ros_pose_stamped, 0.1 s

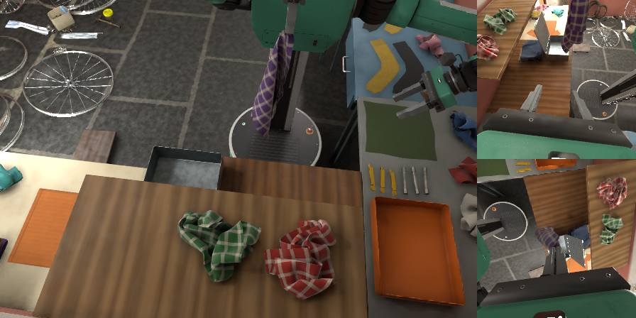R 441 -34 731, 26 0 -96, 96 -1 26, 1. L 487 292 543, 13 -71 -69, -98 0 -18, 59. Base. Camera 1091 -61 1277, -46 -7 -88, -14 99 -1
right_pose: {position: {x: 0.4412, y: -0.0344, z: 0.7305}, orientation: {x: 0.705, y: 0.696, z: 0.096, w: 0.092}}
right_gripper: {position: 0.0014}
left_pose: {position: {x: 0.4866, y: 0.2916, z: 0.5429}, orientation: {x: 0.624, y: -0.675, z: 0.333, w: 0.212}}
left_gripper: {position: 0.0586}
base: {forward: 0.0000, left: 0.0000, turn_left: 0.000}

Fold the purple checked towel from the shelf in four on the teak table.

right_pose: {position: {x: 0.4417, y: -0.0366, z: 0.7304}, orientation: {x: 0.706, y: 0.696, z: 0.096, w: 0.091}}
right_gripper: {position: 0.0005}
left_pose: {position: {x: 0.4870, y: 0.2896, z: 0.5432}, orientation: {x: 0.624, y: -0.675, z: 0.332, w: 0.211}}
base: {forward: 0.0000, left: 0.0001, turn_left: 0.000}
